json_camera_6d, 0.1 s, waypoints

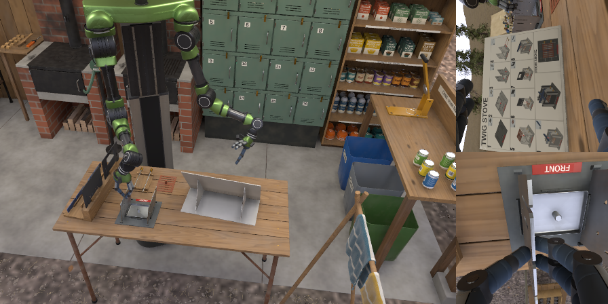R -542 226 1937, 0 87 49, 100 3 -6, 0, tips 0 -9 145, 12 8 147, -12 8 147. L 49 16 2192, -61 65 -45, 10 63 77, 126, tips 0 75 145, 12 -74 147, -12 -74 147. Base. Camera 1565, 4 -77 -64
{"right": {"position": [-0.542, 0.226, 1.937], "rotation": [0.071, -0.490, 0.869, 0.997, 0.032, -0.064], "gripper": 0.000, "thumb": [0.000, -0.009, 0.145], "index": [0.012, 0.008, 0.147], "middle": [-0.012, 0.008, 0.147]}, "left": {"position": [0.049, 0.016, 2.192], "rotation": [-0.788, -0.421, 0.449, 0.104, 0.628, 0.771], "gripper": 0.126, "thumb": [0.000, 0.075, 0.145], "index": [0.012, -0.074, 0.147], "middle": [-0.012, -0.074, 0.147]}, "base": [0.000, 0.000, 0.000]}

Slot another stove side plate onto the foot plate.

{"right": {"position": [-0.543, 0.226, 1.938], "rotation": [0.073, -0.489, 0.869, 0.997, 0.027, -0.069], "gripper": 0.005, "thumb": [0.000, -0.013, 0.144], "index": [0.012, 0.011, 0.146], "middle": [-0.012, 0.011, 0.146]}, "left": {"position": [0.049, 0.016, 2.191], "rotation": [-0.794, -0.420, 0.439, 0.102, 0.620, 0.778], "gripper": 0.126, "thumb": [0.000, 0.075, 0.145], "index": [0.012, -0.074, 0.147], "middle": [-0.012, -0.074, 0.147]}, "base": [0.000, 0.000, 0.000]}
